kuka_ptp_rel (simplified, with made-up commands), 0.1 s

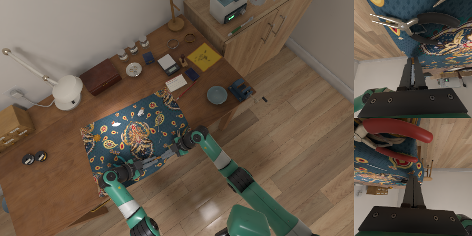R joints -11 61 46 -133 88 115, 527 88 774, 9 76 -64, -99 12 0, 0. L joints 12 69 32 -134 103 93, 534 137 776, 5 -70 -71, 100 7 0, 6. Torso joints 95. Base. Camera 359 4 1697, 32 -7 -95, -47 -88 -10

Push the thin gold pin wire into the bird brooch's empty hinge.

R: PTP_REL {A1 0.11, A2 0.01, A3 0.03, A4 0.04, A5 0.11, A6 -0.04}
L: GRIP(3.3)
